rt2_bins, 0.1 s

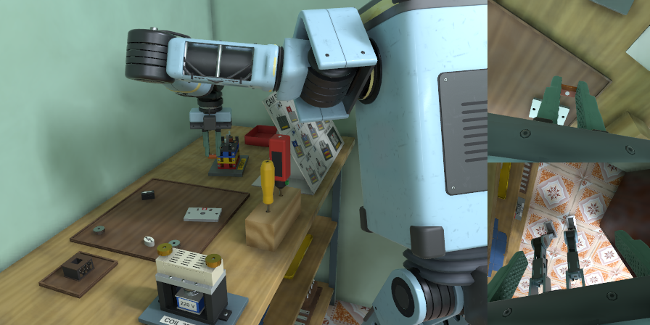R 330 -157 301, 1 0 -100, 0 -100 0, 110. L 394 444 130, 0 2 -100, -22 -98 -2, 19. Base. Camera -723 545 572, 91 -15 -39, -18 -98 -4

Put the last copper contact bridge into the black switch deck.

0 128 128 128 128 128 128 0 148 120 132 128 128 124 217 128 128 128
